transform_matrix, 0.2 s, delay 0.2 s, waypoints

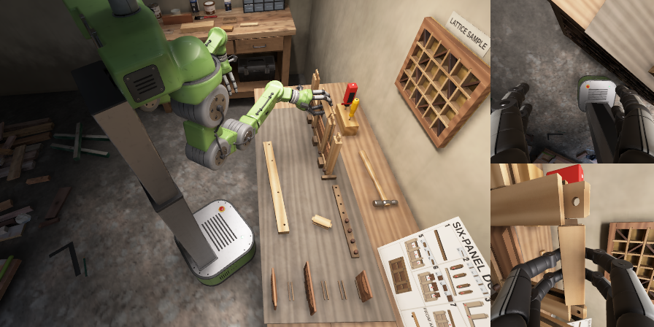R 675 -156 255, 76 -54 -36, 28 -22 93, 22, tips 18 -18 145, 18 19 145, -18 20 146, -18 -17 145. L 425 316 230, 0 0 -100, 0 -100 0, 126, tips 18 74 147, 18 -74 147, -18 -74 147, -18 74 147. Base. Camera -100 -702 989, 31 54 -78, 81 -58 -8
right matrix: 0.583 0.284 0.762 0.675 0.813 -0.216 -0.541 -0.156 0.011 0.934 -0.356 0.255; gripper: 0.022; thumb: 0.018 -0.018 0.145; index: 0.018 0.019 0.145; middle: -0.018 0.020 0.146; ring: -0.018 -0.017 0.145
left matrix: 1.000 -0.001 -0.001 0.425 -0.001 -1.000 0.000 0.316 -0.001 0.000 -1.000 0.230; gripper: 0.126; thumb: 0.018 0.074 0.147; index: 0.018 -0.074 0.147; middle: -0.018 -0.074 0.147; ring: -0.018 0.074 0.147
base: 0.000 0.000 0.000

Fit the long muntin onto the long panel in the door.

right matrix: 0.581 0.131 0.803 0.677 0.814 -0.114 -0.570 -0.157 0.017 0.985 -0.172 0.249; gripper: 0.007; thumb: 0.018 0.006 0.134; index: 0.017 -0.017 0.125; middle: -0.019 -0.018 0.125; ring: -0.019 0.016 0.127
left matrix: 1.000 -0.001 0.000 0.426 -0.001 -1.000 0.001 0.315 0.000 -0.001 -1.000 0.230
